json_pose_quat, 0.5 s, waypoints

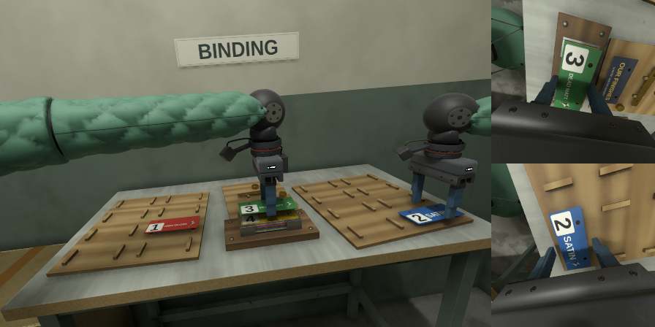R 501 -421 41, 0 0 -100, 99 -15 0, 69. L 635 -61 77, 0 0 -100, 96 -26 0, 55. Camera 201 147 331, 89 -33 -30, -37 -93 -7
{"right": {"position": [0.501, -0.421, 0.041], "rotation": [0.000, 0.758, 0.653, 0.001], "gripper": 0.069}, "left": {"position": [0.635, -0.061, 0.077], "rotation": [0.001, -0.795, -0.607, 0.001], "gripper": 0.055}}

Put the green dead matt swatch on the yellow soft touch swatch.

{"right": {"position": [0.500, -0.421, 0.024], "rotation": [0.001, 0.758, 0.652, 0.000]}, "left": {"position": [0.635, -0.061, 0.063], "gripper": 0.052}}
